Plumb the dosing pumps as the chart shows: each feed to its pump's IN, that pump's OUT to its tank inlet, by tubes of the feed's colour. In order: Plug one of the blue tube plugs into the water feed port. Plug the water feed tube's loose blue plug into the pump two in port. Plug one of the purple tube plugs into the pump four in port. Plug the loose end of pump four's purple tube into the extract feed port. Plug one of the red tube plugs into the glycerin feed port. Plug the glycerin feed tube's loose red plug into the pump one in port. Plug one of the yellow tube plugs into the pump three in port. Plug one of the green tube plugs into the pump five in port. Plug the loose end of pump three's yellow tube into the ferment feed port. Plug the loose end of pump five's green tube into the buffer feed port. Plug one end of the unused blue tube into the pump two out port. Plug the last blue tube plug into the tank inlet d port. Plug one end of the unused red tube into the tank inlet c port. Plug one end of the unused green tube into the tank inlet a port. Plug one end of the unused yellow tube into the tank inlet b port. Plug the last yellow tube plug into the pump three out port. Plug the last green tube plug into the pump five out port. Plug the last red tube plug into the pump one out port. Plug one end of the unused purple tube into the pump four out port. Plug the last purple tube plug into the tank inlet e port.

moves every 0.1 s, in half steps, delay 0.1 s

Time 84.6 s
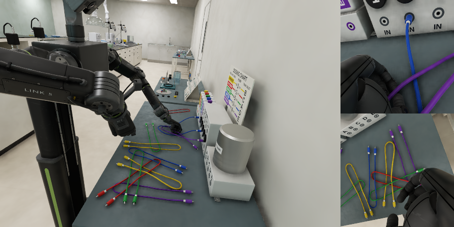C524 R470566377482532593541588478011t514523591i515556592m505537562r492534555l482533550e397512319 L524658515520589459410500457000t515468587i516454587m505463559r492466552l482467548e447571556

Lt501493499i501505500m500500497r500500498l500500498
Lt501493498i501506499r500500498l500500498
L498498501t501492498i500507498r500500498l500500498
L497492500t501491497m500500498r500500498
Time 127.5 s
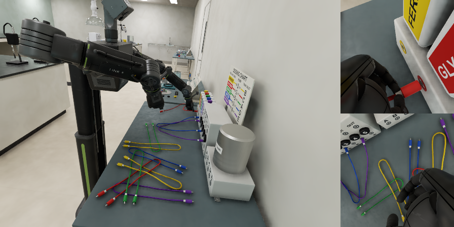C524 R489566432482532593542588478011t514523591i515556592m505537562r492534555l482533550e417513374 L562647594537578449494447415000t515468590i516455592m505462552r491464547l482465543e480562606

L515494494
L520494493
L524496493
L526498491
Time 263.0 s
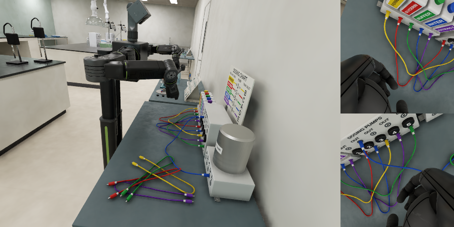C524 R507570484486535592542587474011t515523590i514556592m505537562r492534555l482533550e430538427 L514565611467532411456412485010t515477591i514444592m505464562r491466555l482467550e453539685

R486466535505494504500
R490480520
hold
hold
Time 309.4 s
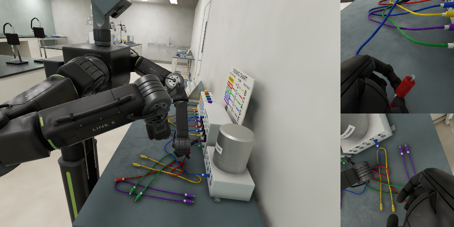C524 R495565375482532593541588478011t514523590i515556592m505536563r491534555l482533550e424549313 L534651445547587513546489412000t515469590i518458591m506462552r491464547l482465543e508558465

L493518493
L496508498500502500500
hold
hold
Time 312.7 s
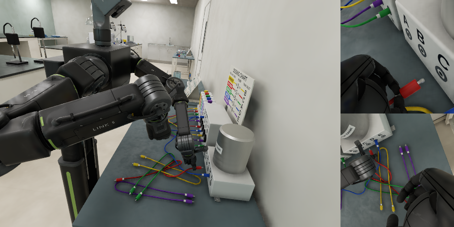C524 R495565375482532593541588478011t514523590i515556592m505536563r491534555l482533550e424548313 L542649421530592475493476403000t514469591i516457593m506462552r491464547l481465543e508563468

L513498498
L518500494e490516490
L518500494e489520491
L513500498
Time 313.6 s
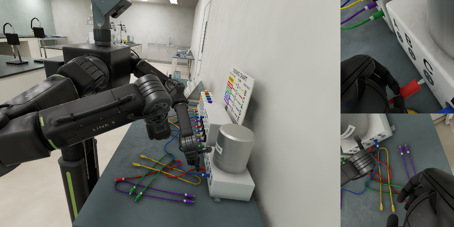C524 R495565375482532593541588478011t514523590i515556592m505536563r491534555l482533550e424549313 L546649419530592475493476403000t514469591i516457593m506462552r491464547l481465543e506566467

L501500502e494510499
L504500502e493514500
L505500504500500497500e493514500
L510498503500498493500e493512497
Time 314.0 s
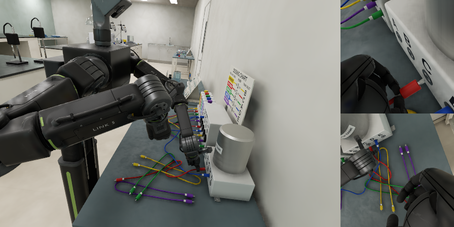C524 R495565375482532593541588478011t514523590i515556592m505536563r491534555l482533550e424549313 L546649419530592475493476403000t514469591i516457593m506462552r491464547l481465543e506567467

L511498502499498488500e493512497
L508494501499498488500
L507490503499498491500
L507486503500498493500t502492496i502508494
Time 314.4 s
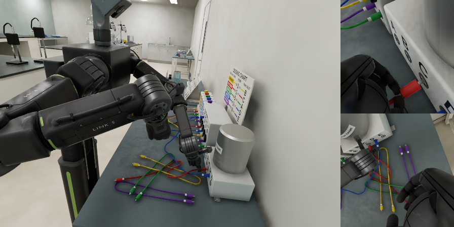C524 R495565375482532593541588478011t514523590i515556592m505536563r491534555l482533550e424549313 L548649419535590475492476403000t514469591i516457593m506462552r491464547l481465543e505569467

L510484503498498494500t502491496i502509494
Lt502490495i502510493
Lt503489494i503511492
Lt503488493i503512491
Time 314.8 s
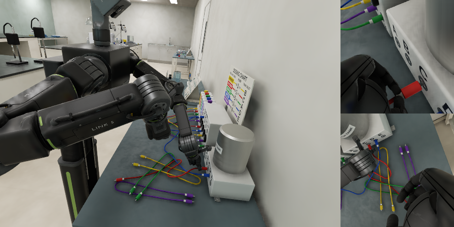C524 R495565375482532593541588478011t514523590i515556592m505536563r491534555l482533550e424548313 L548647419538589474493475403000t513469591i516457593m506462552r491464547l481465543e505568468

Lt503487493i503513490
hold
hold
L512498504
L516498506
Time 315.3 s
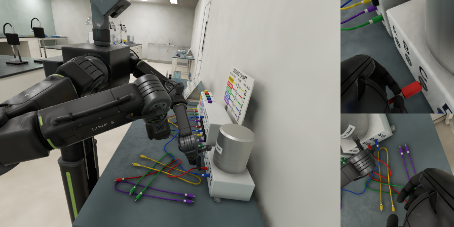C524 R495565375482532593541588478011t514523590i515556592m505536563r491534555l482533550e424548313 L548647419538589474493475403000t513469590i516457592m506462552r491464547l481465543e505568468

L522498507
L527498507
L529498506e494508495
L525500504e493512493
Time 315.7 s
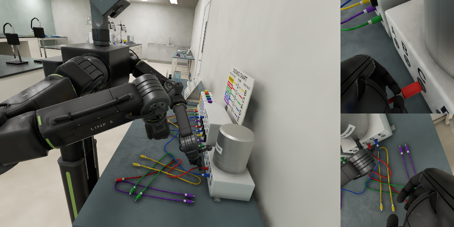C524 R495565375482532593541588478011t514523590i515556592m505536563r491534555l482533550e424548313 L550647420538589474492475403000t513469590i516457592m506462552r491464547l481465543e505568468

hold
hold
hold
hold
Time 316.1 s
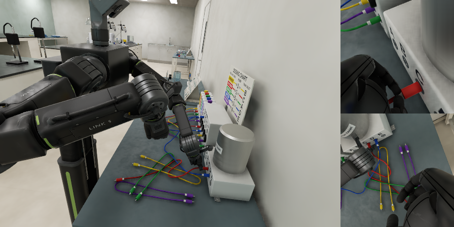C524 R494564375482532593541588478011t514523590i515556592m505536563r491534555l482533550e424548313 L550647419538589474492475403000t513469590i516457592m506462552r491464547l481465543e504570468

L515498504
L507498503e504488495
L500500503e507484493
L497500502i503512491
Lt502492496i502507494m500500502r500500501l500500501
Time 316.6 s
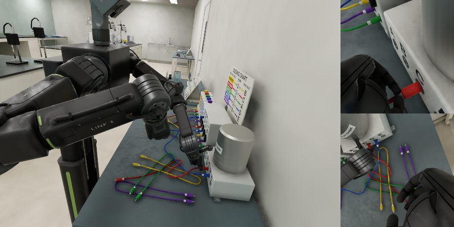C524 R495565375482532593541588478011t514523590i515556592m505536563r491534555l482533550e424548313 L550647419538589474492475403000t513469590i516457592m506462552r491464547l481465543e505568468

L497498502t501501499i499496498m500501506r501502505l501502505
Lt501507500i499488499m500500506r500501506l501502504
Lt501509501i498487500m500501507r500502507l501501506
Li498487501
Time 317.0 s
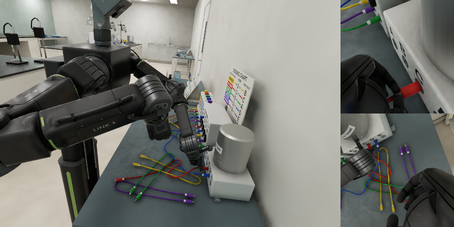C524 R496565375482532593541588478011t514523590i515556592m505536563r491534555l482533550e424548313 L550647419538589474492475403000t514470589i516454590m506463557r492465551l482467546e506567468

Lt500503501i499495501m500500503l500500502
Li500500501r500500501l500500501
Li500502500
hold
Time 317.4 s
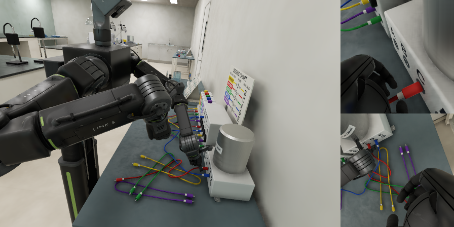C524 R495565375482532593541588478011t514523590i515556592m505536563r491534555l482533550e424549313 L549647420538589474492475403012t514477591i514443592m506463562r491466555l482467550e506567468

L493496500
L475486503500504500500e513478501
L455474505500508500500e524454513
L434458510500520500500e535434524
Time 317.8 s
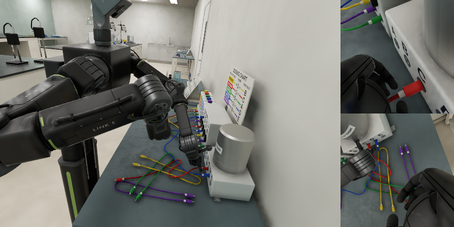C524 R495565375482532593541588478011t514523590i515556592m505536563r491534555l482533550e424549313 L548646419538589474492475403011t514477591i514444592m506463562r491466555l482467550e506566468

L418450512500532500500e535428532
L413444513501540502500e530428532
L412442514501544502500e524432527
L409438513501544502500e520428520
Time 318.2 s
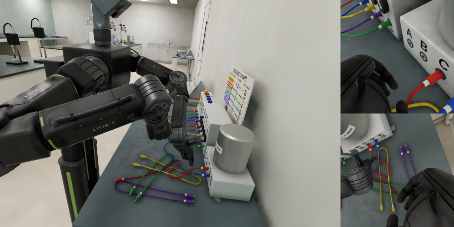C524 R495565375482532593541588478011t514523590i515556592m505536563r491534555l482533550e424548313 L536639420534588468477475406011t514477591i514444592m506463562r491466555l482467550e512555473

L403434512501542502500e513426508
L414440510501530502500e507428495
L430452508501518502500e500440483
L456470507
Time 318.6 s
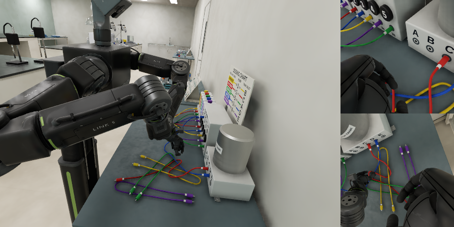C524 R495565375482532593541588478011t514523590i515556592m505536563r491534555l482533550e424548313 L521628422526589461455476414011t514477591i514444592m506463562r491466555l482467550e515542476

hold
hold
L497498502
hold
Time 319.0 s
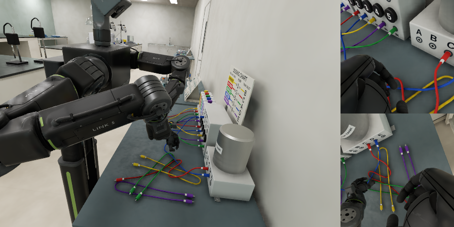C524 R495565375482532593541588478011t514523590i515556592m505536563r491534555l482533550e424549313 L515625422524589461453476415011t514477591i514444592m506463562r491466555l482467550e515537474

hold
hold
B499500500
B490500500
B475500500
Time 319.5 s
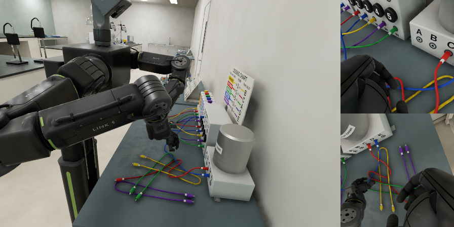C524 R495565375482532593541588478011t514523590i515556592m505536563r491534555l482533550e424549313 L515625422524589461453476415011t514477591i514444592m506463562r491466555l482467550e514537474

B461500500
B453500500
B453500500
B460500500
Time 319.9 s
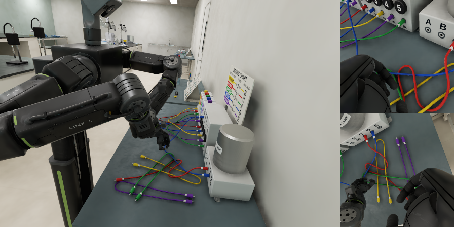C524 R481565376482532593541588478011t514523590i515556592m505536563r491534555l482533550e408550315 L500625423524589461453476415011t514477591i514444592m506463562r491466555l482467550e500537475

L511504502500500500500 B475500500
L516506501
hold
hold
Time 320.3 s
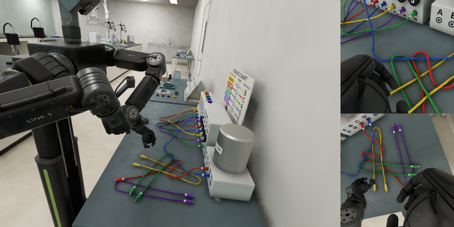C524 R466564377482532593542588478011t514523590i515556592m505536563r491534555l482533550e398548315 L487624424525589461452476415011t514477591i514444592m506463562r491466555l482467550e488537476

hold
hold
hold
hold
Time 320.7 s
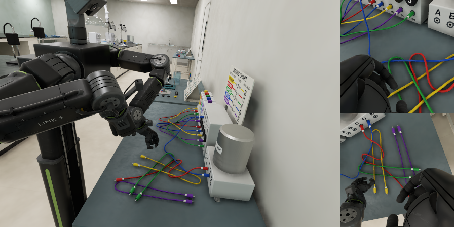C524 R470565376482532593541588478011t514523590i515556592m505536563r491534555l482533550e398549315 L489625424524589461453476415011t514477591i514444592m506463562r491466555l482467550e488537476

hold
hold
hold
hold
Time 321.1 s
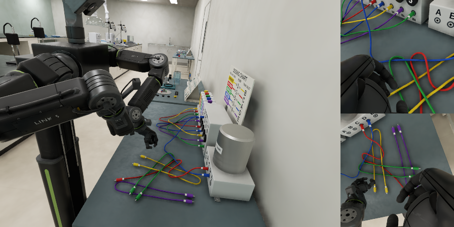C524 R469565377482532593541588478011t514523590i515556592m505536563r491534555l482533550e398548315 L489625424524589461452476415011t514477591i514444592m506463562r491466555l482467550e488537476

hold
B502500500
B511500500
B524500500
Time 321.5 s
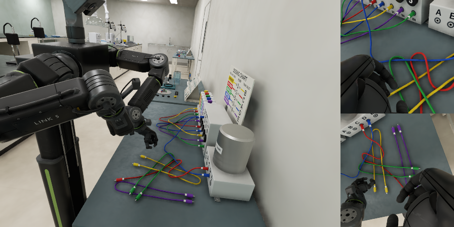C524 R469565377482532593541588478011t514523590i515556592m505536563r491534555l482533550e398549315 L489625424524589461452476415011t514477591i514444592m506463562r491466555l482467550e488537476

B536499500
B543499500
B544499500
B539499500
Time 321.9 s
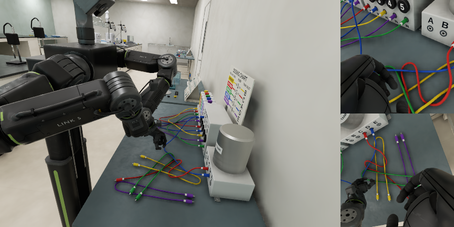C524 R483565375482532593541588478011t514523590i515556592m505536563r491534555l482533550e412548314 L503625423524589461452476415011t514477591i514444592m506463562r491466555l482467550e502538474

B529499500
B515500500
hold
hold
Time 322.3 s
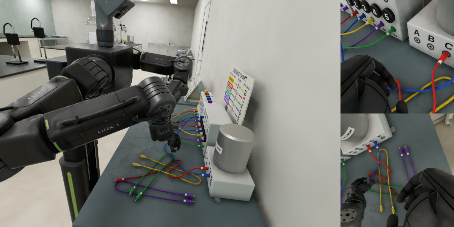C524 R498565374482532593541589478011t514523590i515556592m505536563r491534555l482533550e424549313 L517625421524589461453476415011t514477591i514444592m506463562r491466555l482467550e515537473

hold
hold
hold
hold
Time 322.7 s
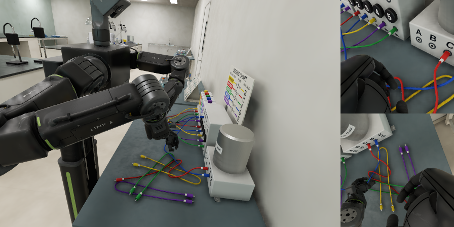C524 R495565374482532593541588478011t514523590i515556592m505536563r491534555l482533550e425549313 L515624422524589461452476415011t514477591i514444592m506463562r491466555l482467550e515537473

hold
hold
hold
hold
